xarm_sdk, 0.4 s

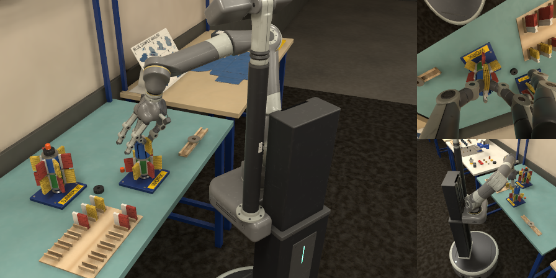R 398 268 213, 20 12 -97, -7 99 10, 3, tips 0 -15 175, 30 95 176, 0 12 177, -30 95 176. Base. Camera -800 831 986, 70 -49 -51, -58 -82 -1
arm.set_servo_cartesian([398.2, 268.0, 213.4, 173.9, 12.1, -177.1])
arm.set_gripper_position(19)
arm.move_thumb(0.0, -14.6, 175.1)
arm.move_index(30.3, 95.2, 176.4)
arm.move_middle(0.0, 12.1, 177.3)
arm.move_ring(-30.3, 95.0, 176.0)
base.move(0.0, 0.0, 0.0)

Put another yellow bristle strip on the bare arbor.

arm.set_servo_cartesian([398.0, 267.2, 203.8, 173.9, 12.1, -177.1])
arm.set_gripper_position(0)
arm.move_thumb(0.0, 4.4, 165.9)
arm.move_index(30.3, 96.0, 175.6)
arm.move_middle(0.0, -17.4, 161.2)
arm.move_ring(-30.3, 95.1, 176.0)
